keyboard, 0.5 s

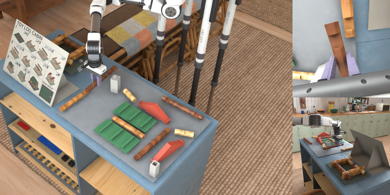R -195 1287 1415, 2 100 0, -82 1 57, 25. Base. Camera 1360, 3 70 71, 100 -5 0

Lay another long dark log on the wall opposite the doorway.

> a28 r22 w103 k1 q25 x25
